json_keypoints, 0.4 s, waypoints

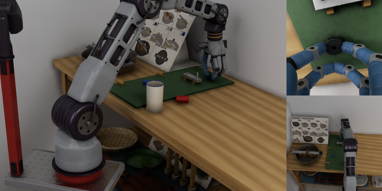R 848 -370 33, 5 -6 -100, 77 64 0, 23, tips 18 -19 146, 18 19 146, -18 5 140, -18 -5 140. Camera -901 -531 656, 89 23 -38, 26 -97 2
{"arm": {"points": [842.1, -362.1, 152.8, 832.0, -383.5, 33.2, 864.7, -356.2, 33.2], "thumb": [18.3, -19.2, 145.6], "index": [18.4, 19.3, 145.8], "middle": [-18.4, 4.5, 140.3], "ring": [-18.4, -5.3, 140.1]}}

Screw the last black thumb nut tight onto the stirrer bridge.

{"arm": {"points": [849.1, -323.0, 206.1, 849.3, -340.2, 86.5, 865.0, -317.0, 86.5], "thumb": [18.3, 1.8, 136.6], "index": [18.4, -12.5, 130.9], "middle": [-18.4, -10.3, 133.1], "ring": [-18.4, 9.6, 133.1]}}
